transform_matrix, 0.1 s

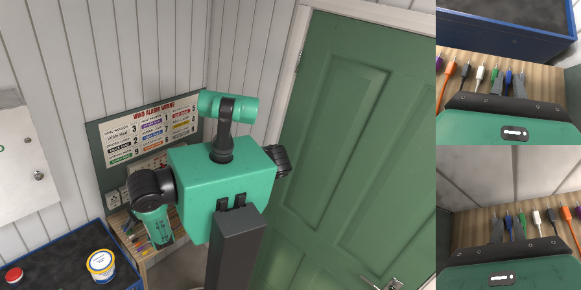R 674 -252 17, 21 -64 -74, -94 -33 2, 22. L 469 315 16, -22 63 -74, 94 34 0, 22. Base. Camera -586 339 1342, 72 -36 -59, -39 -92 9
right matrix: 0.258 -0.942 0.214 0.674 -0.696 -0.334 -0.636 -0.252 0.670 0.015 -0.742 0.017; gripper: 0.022
left matrix: -0.254 0.941 -0.223 0.469 0.698 0.338 0.631 0.315 0.670 0.004 -0.743 0.016; gripper: 0.022
base: 0.000 0.000 0.000

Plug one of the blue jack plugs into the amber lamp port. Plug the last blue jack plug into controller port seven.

right matrix: 0.256 -0.942 0.215 0.675 -0.698 -0.334 -0.633 -0.252 0.669 0.012 -0.744 0.017
left matrix: -0.259 0.940 -0.224 0.469 0.699 0.342 0.628 0.315 0.667 0.006 -0.745 0.017
